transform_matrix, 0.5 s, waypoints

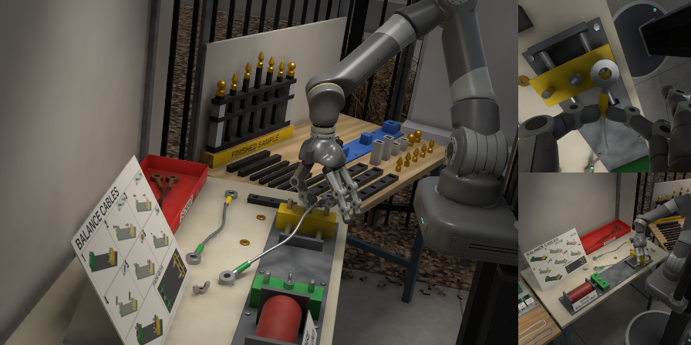R 391 -78 946, -10 9 -99, -84 53 13, 5, tips 0 -17 158, 30 95 176, 0 11 160, -30 99 175. Camera 548 1756 1751, 0 -93 -38, -99 -5 13
matrix: -0.538 -0.837 -0.098 0.391 -0.843 0.531 0.088 -0.078 -0.022 0.130 -0.991 0.946; gripper: 0.005; thumb: 0.000 -0.017 0.158; index: 0.030 0.095 0.176; middle: 0.000 0.011 0.160; ring: -0.030 0.099 0.175

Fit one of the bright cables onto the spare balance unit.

matrix: -0.553 -0.827 -0.102 0.392 -0.833 0.543 0.108 -0.079 -0.034 0.145 -0.989 0.929; gripper: 0.000; thumb: 0.000 -0.005 0.150; middle: 0.000 -0.010 0.146
